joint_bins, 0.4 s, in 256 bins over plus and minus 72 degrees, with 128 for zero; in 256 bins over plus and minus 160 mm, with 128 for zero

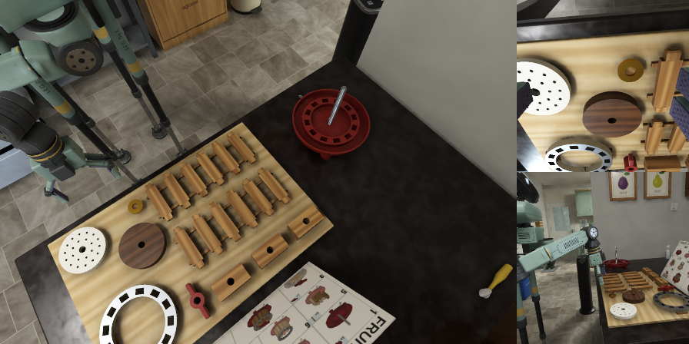R joints 101 92 -67 135 -80 97 -135, 535 -184 895, 20 -2 -98, 16 99 1, 120. Torso joints 589. Base. Camera 999 -46 1551, -30 28 -91, 67 74 0

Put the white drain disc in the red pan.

137 118 116 111 109 121 103 255 128 128 128 128
